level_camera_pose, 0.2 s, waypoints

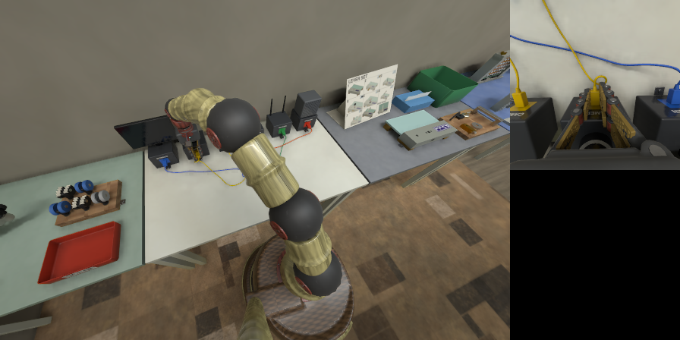R -294 696 542, 1 100 -2, -94 0 -35, 17. Base. Camera 749, 0 84 54, 100 0 0
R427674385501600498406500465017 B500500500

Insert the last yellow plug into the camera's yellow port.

R426674386501600499406501465045
